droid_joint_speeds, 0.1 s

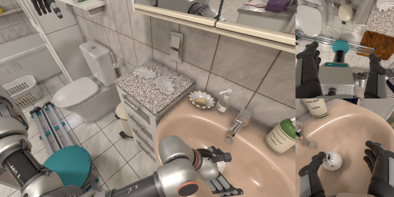R joints -19 74 43 66 -131 56 -68, 457 -931 890, 46 -62 -64, -81 -59 -1, 105, tips 0 -63 145, 23 60 147, 0 60 147, -23 60 147. L joints 140 -10 -113 34 -37 115 -44, 478 -69 1280, 0 0 -100, 0 -100 0, 126, tips 0 76 145, 23 -74 147, 0 -74 147, -23 -74 147. Torso joints 561. Base. Camera 197 -867 1440, 50 49 -72, 62 -78 -9

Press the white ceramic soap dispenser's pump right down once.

[0.01, 0.01, -0.03, -0.02, 0.01, -0.02, 0.00, 0.17, 0.000, 0.000, 0.000, 0.000, 0.000, 0.000, 0.000, 0.000, 0.000, 0.000, 0.000, 0.000, -0.01, -0.02, -0.01, -0.04, 0.00, 0.01, -0.01, 0.00, 0.000, 0.000, 0.000, 0.000, 0.000, 0.000, 0.000, 0.000, 0.000, 0.000, 0.000, 0.000, 0.000, 0.000, 0.000, 0.00]
